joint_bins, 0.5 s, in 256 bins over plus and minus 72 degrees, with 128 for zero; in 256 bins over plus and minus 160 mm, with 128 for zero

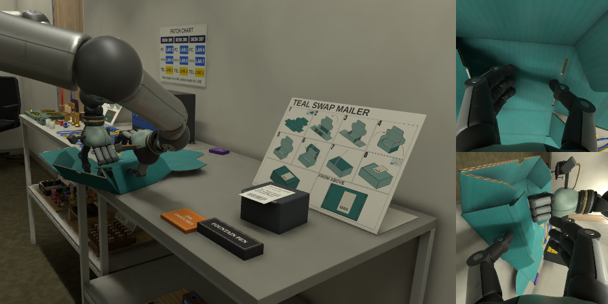R joints 75 48 -100 91 -23 41 51, 538 -51 98, -8 91 -40, -4 40 92, 61, tips 0 -42 145, 23 37 146, 0 37 146, -23 37 146. L joints 98 22 -117 101 -65 3 98, 497 93 20, 0 -1 -100, -34 94 -1, 58, tips 0 39 145, 23 -36 147, 0 -37 147, -23 -36 147. Torso joints 751. Base. Camera 82 -1060 367, 61 76 -22, 78 -62 4

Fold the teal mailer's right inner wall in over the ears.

127 129 128 126 129 131 127 111 128 130 128 128 128 128 128 128 128 128 128 128 128 128 128 128 128 128 128 132 128 128 128 128 127 128 128 126 128 128 127 128 128 128 128 128
